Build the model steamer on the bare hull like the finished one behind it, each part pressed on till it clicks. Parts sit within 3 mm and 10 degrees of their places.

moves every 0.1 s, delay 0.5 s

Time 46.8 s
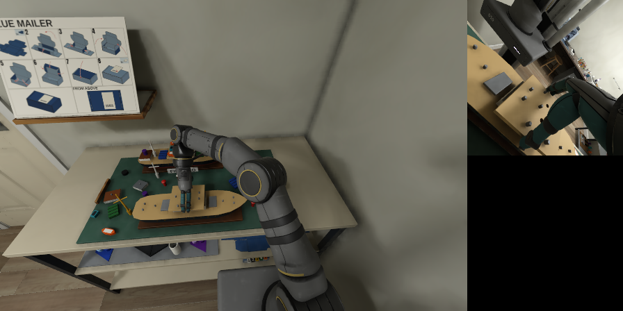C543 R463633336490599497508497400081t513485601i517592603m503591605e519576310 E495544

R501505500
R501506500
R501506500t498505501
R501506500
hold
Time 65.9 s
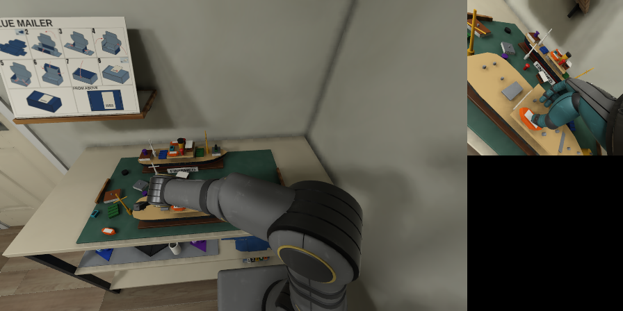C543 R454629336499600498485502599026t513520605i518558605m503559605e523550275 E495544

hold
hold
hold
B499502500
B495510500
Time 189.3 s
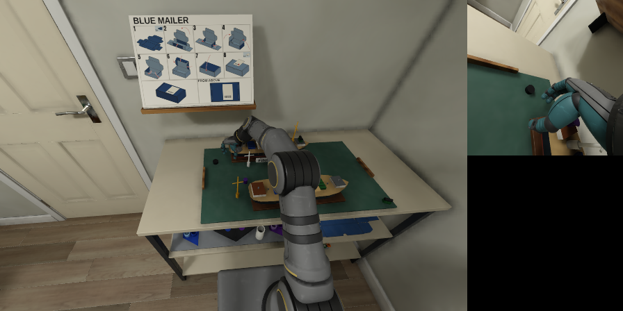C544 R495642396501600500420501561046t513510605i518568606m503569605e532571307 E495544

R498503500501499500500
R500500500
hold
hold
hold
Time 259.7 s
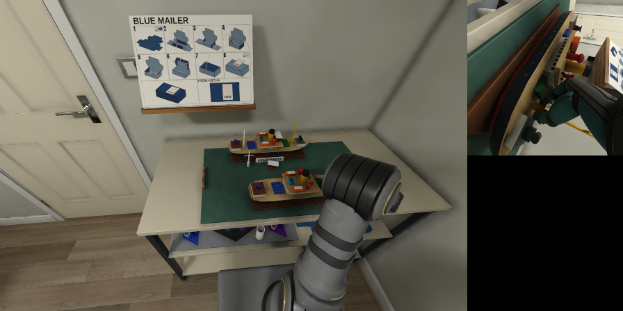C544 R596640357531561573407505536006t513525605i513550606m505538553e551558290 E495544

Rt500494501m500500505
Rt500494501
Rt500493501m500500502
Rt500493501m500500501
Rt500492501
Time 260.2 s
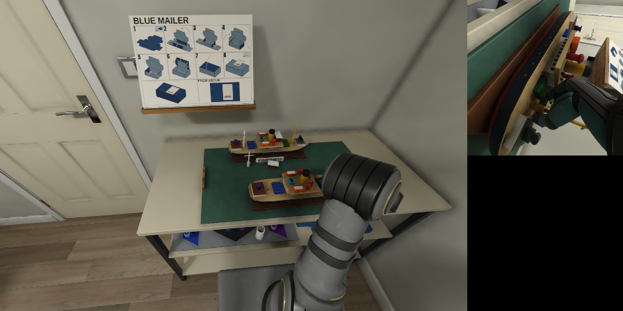C544 R596640357531561573407505536014t513521604i512560606m505537558e551558290 E495544

hold
Rt500491501
hold
R502500500500500500500
Rt500490501
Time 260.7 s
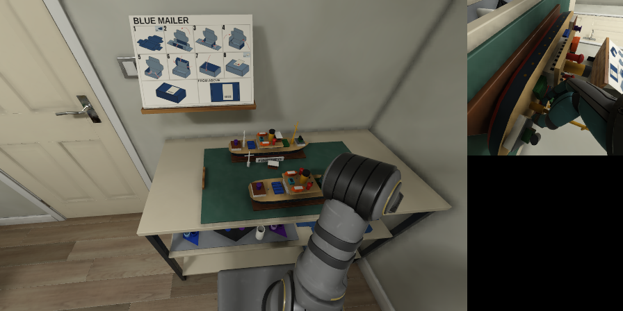C544 R596640357531561573407505536015t513521604i512561606m505536562e551558290 E495544

hold
Rt500490500
Rt500490500
Rt500489500
R502496498
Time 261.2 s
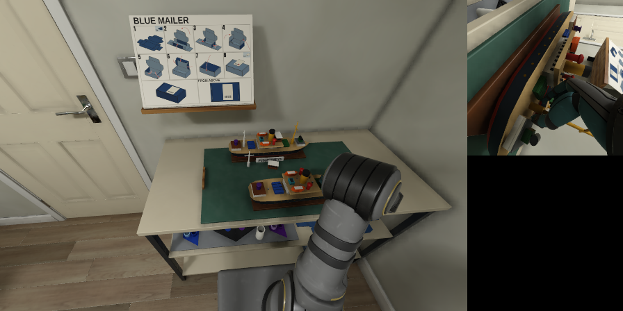C544 R596640357531561573407505535016t513520604i512561606m505536562e551558290 E495544

R501491496t500489501
R499485493t500493501
R496482492t500505500
R496485493t500508500
hold
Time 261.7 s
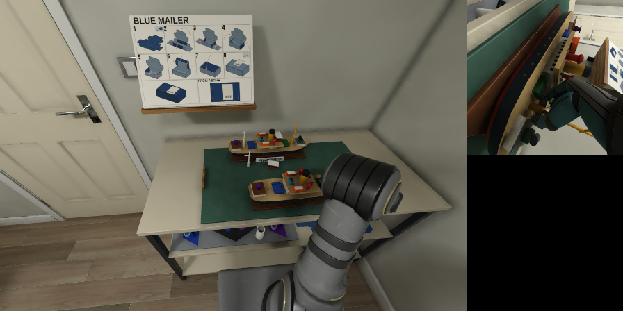C544 R596640357531561573407505535017t513519604i512561606m505536562e551558290 E495544

R499496499
Rt500502500
hold
hold
Rt500499500i500501500
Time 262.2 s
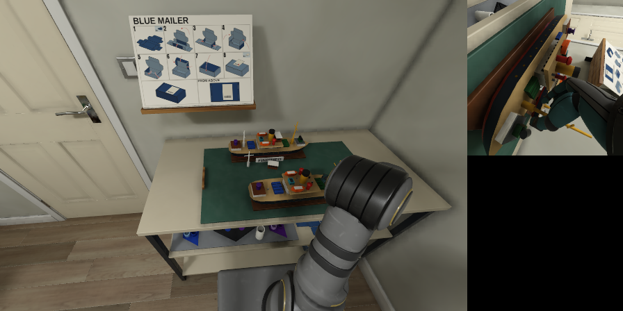C544 R595634354531560573407505536020t513516605i512561606m505536562e550556285 E495544

Rt500494501i501507501m499501508
Rt500484501i502517501m498510527
Rt500477499i502523499m498534539
Rt500478498i504520498m498545533
Rm500541515
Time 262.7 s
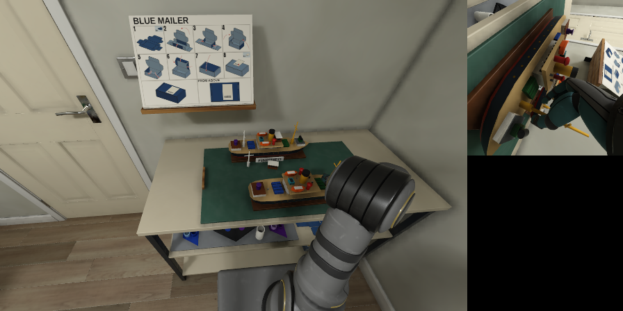C544 R595634354531561573407505536018t513518605i512561606m505536562e549555284 E495544

Rm501524502
Ri501503499m501511499
hold
Rm500502500
hold
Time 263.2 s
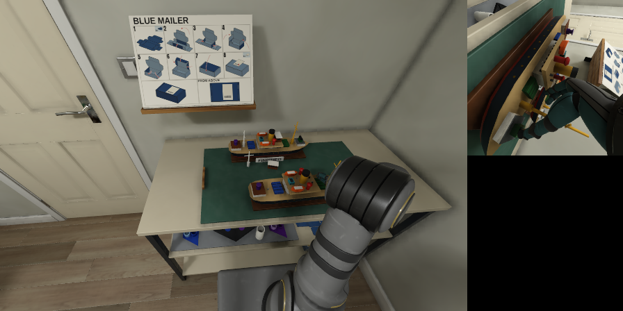C544 R595634354531561573407505536073t513493604i516586605m503572605e549555284 E495544

R500498500499500501500
R500490501495500504500
R501479502490501507500
R501468503482502513500
R500463504474504519500e496503507
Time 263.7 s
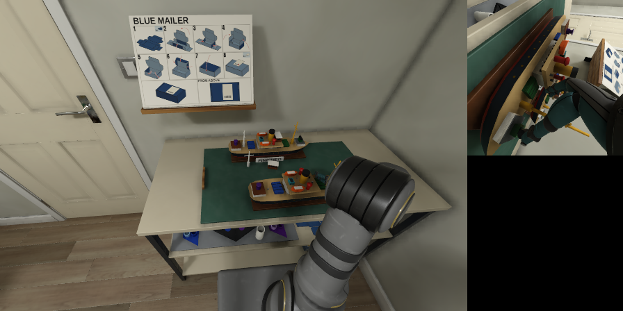C544 R595634354531561573407505536081t513490603i517588604m504589605e549555284 E495544

R499465506468504525500
R499473507464505528500
R499487507464505530500
R500501507466505530500
R500515505472504527500
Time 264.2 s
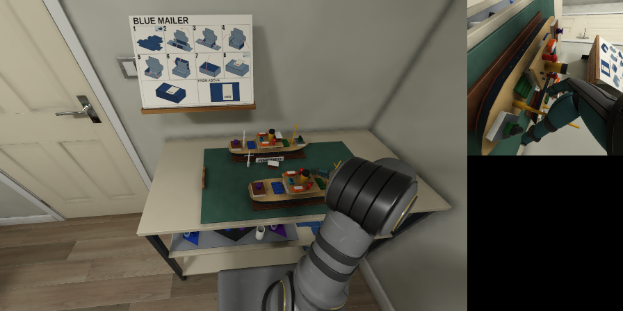C544 R595628354526571566407501536081t513490603i517588604m504589605e549554283 E495544

R501523504478504522500
R500522502486502515500
R500515501
R500509500
R500505500
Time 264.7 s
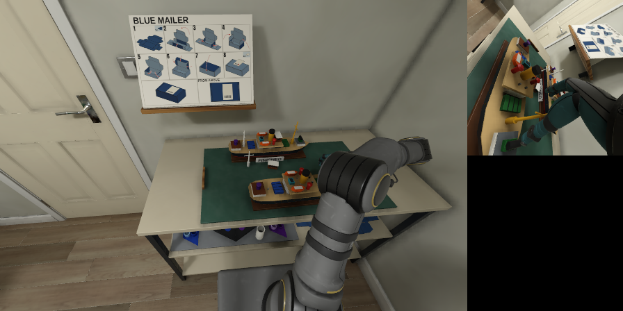C543 R588618363497596526412485545081t513490603i517588604m504589605e547559302 E495544

R500505500
R500505500
R500507500
R500510500
R500512501
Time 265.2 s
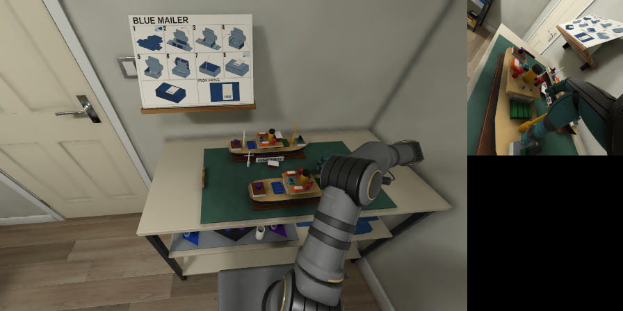C543 R588625363481597511416478550081t513490603i517588604m504589605e554568310 E495544

R500514501
R500513501499500500500
R500513501
hold
hold
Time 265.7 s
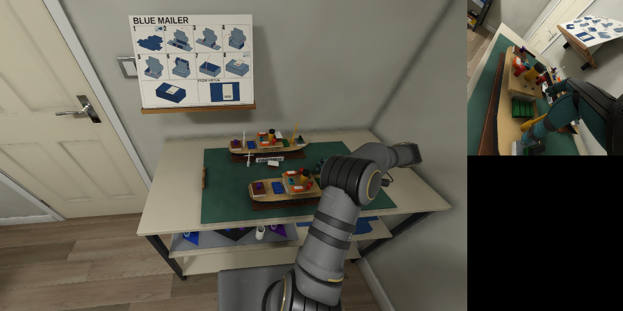C543 R588627363481597512416478550081t513490603i517588604m504589605e554568311 E495544

R500505501499500501500t500506501i500495501m500495500
R500497501500500501500
R500486501i500496500m500495500
R500476505500499500500t500505501i500501500m500499500
R498468519499497499500t500514502i500497501m500497501
R496469537499496497500t500499500i501502499m500498500
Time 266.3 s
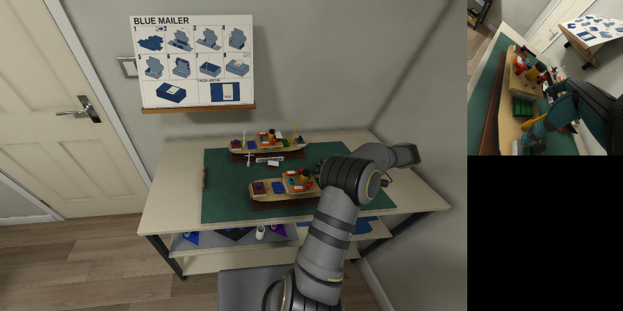C543 R588627363482598512416478550081t513490603i517588605m504589605e554568311 E495544

R493484555498494497500t500504500m500497500
R491501566498493496500t500510501i500497501m500495500
R479519565497491495500t500495499i500502499m500501500
R463531559497490494500t500492499
R447538549497489493500
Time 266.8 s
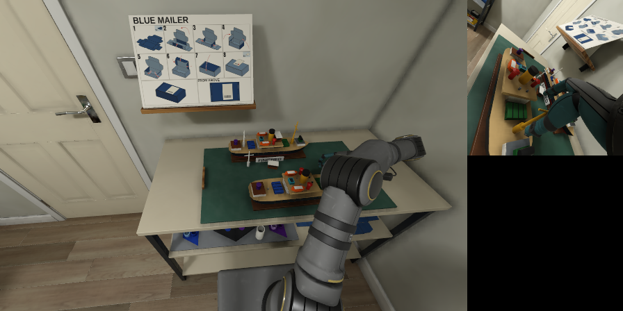C543 R588620365482598511415479548066t513503606i517580607m504583606e554567310 E495544

R436540542498489493500
R431539535498489493500
R427537530498489493500
R430534521498490493500
R435531511499492494500
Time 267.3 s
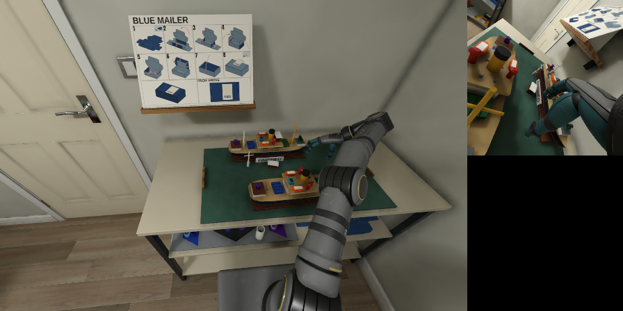C543 R581623388488599505409487540071t513499605i518582606m504582606e560584318 E495544

R450526503499494496500
R465522499
R481515499500498499500
R491509499
hold
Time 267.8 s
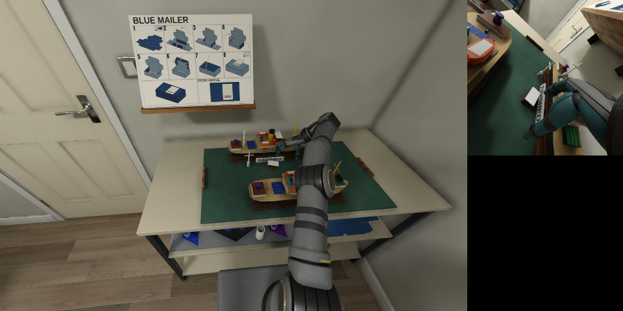C543 R555638400497600500404497526074t513497605i518583605m504583605e549591326 E495544

hold
hold
hold
hold
hold
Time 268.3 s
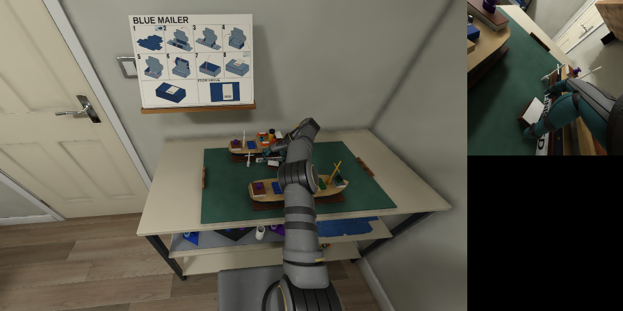C543 R544645401500600500403500522074t513496605i518583605m504583605e538589327 E495544

hold
R500503499t500503500i500496500m500496500
R501508498t500504500i500495500m500495500
R501512498i500496500
R501514499t500503500i500496500m500495500
R500513500500500499500t500503500i500496500m500495500
R500511500t500503500i500496500m500495500
R500507500t500503500i500496500m500495500
Rt500503500i500496500m500495500
Rt500503500i500496500m500495500
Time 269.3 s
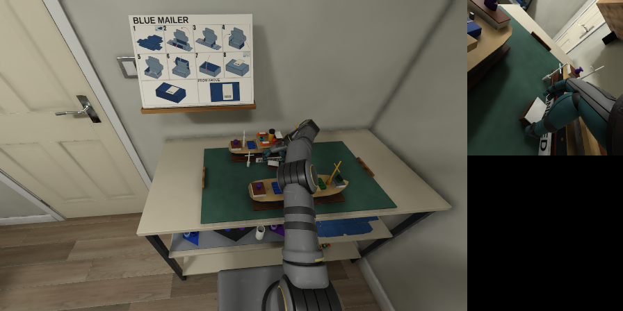C543 R544647400500600500402500522065t513500605i518578605m504578605e537589327 E495544

Rt500503500i500495500m500495500
Rt500503500i500495500m500495500
Rt500503500i500495500m500495500
Rt500503500i500495500m500495500
Rt500499500i500495500m500499500
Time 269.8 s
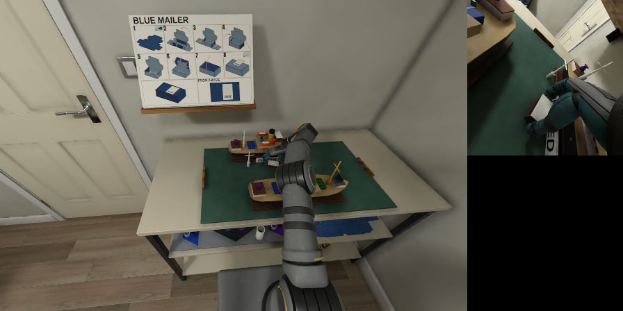C543 R544651400500600500402500522055t513504605i518572605m504571605e537590328 E495544

Ri500499500m500499500
Rt500505499i500498499m500498499
Rt500510499i500496499m500496499
Rt500512499i500494499
Rm500496499
